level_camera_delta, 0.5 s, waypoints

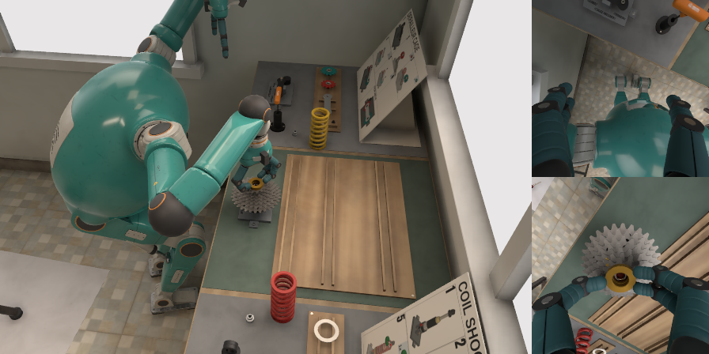R -27 865 860, -1 100 -1, 79 1 62, 32, tips 0 -26 130, 12 23 131, -12 23 130. L -138 707 1327, 0 100 0, 22 0 -98, 126, tips 0 75 145, 12 -74 147, -12 -74 147. Base. Camera 958, 0 70 72, 100 0 0

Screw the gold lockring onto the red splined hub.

R500499500500509500507t500496500i500504500m500504500 L500500500 B500500500
